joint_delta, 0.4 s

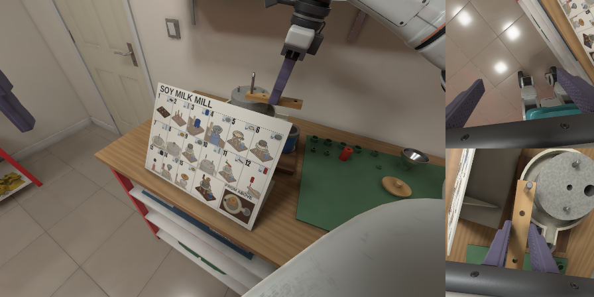R joints 115 68 -89 92 103 -104 -11, 460 -392 264, 13 11 -99, 61 -79 -1, 29. L joints 146 27 -116 85 -43 99 -129, 416 146 373, 0 0 -100, 0 -100 0, 128. Torso joints 396. Base. Head -30 43. Camera 142 -42 490, 63 -37 -68, -50 -87 0

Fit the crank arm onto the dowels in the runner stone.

R472319509213454504386471 L500500500500500500500500 B500500500
